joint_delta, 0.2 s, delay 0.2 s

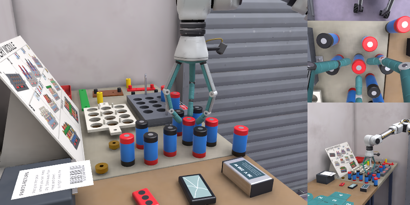R joints 127 32 -117 113 109 -71 2, 567 -90 74, 0 0 -100, 34 94 0, 40, tips 0 -27 199, 23 13 199, -23 13 199. Torso joints 250. Base. Camera 739 512 320, -13 -94 -31, -99 13 -1

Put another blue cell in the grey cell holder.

R492500494505485508511487t500507500i495498500m505497500 B500500500
